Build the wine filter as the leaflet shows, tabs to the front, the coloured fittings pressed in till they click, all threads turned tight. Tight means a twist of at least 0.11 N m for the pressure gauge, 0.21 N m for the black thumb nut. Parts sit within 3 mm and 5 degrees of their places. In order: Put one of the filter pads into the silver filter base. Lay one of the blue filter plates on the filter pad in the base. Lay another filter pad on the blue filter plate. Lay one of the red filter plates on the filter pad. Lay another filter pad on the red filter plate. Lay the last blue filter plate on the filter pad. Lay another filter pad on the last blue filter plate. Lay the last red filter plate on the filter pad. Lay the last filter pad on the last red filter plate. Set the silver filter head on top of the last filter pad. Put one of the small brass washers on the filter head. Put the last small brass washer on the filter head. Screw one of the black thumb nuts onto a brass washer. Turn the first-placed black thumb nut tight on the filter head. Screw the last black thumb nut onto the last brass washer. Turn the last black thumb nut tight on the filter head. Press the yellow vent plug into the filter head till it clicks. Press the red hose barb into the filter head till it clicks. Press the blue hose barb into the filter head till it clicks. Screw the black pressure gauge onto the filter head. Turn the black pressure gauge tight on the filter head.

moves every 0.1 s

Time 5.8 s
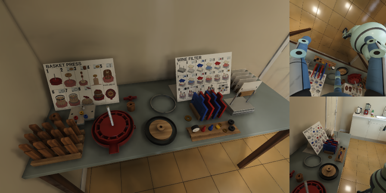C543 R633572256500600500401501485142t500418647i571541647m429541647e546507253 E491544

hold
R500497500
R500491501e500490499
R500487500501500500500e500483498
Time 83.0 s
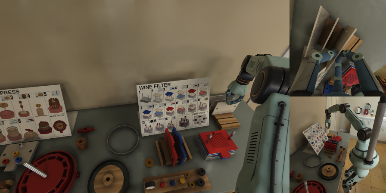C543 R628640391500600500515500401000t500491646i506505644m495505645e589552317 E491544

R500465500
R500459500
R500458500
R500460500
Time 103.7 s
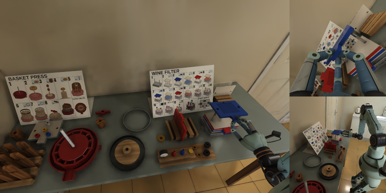C543 R618634353484500599500600500007t500484647i506506644m492506644e616548292 E491544

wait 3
R500501500501500500500
R501503500502500500500
R501504500503500500500
R501505500503499500500
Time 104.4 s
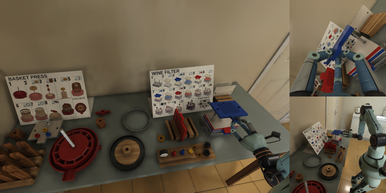C543 R618635353484498599500600502007t500484647i506506644m492506644e617550293 E491544

R500506500504499500500
R501506500504499500500
R501506499503499500500
R500505499503499500500
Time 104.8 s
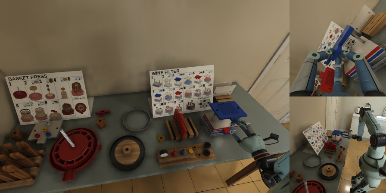C543 R618638353482494598500600507007t500484647i506506644m492506644e620555294 E491544

R500505500503499500500
R500505500
R500506500
R500505500
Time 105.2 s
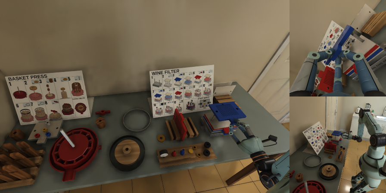C543 R618640352481491598500600509007t500484647i506506644m492506644e622559295 E491544

R500505500
R500505500
R500505500
R500505500
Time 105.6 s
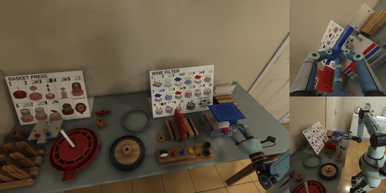C543 R618643353481491598500600509007t500484647i506506644m492506644e623561296 E491544

R500506500
R500506500
R500505500
R500505500
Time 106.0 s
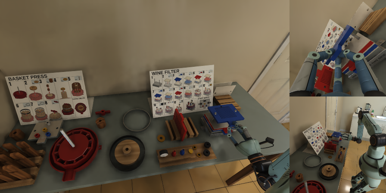C543 R618645353481491598500600509007t500484647i506506644m492506644e624564297 E491544

R500504500
R500503500
hold
hold
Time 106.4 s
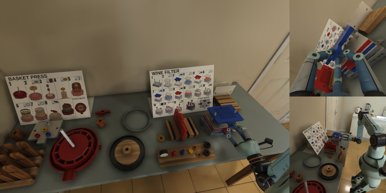C543 R618647353481491598500600509007t500484647i506506644m492506644e624565297 E491544

hold
R500502500499500500500
R500505500497500499500
R500509500495500499500
R500511500494500499500
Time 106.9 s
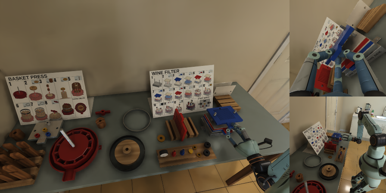C543 R618649353481496598501600504007t500484647i506506644m492506644e624565297 E491544

R501509500495499499500
R501505500
R500502500499500500500
hold
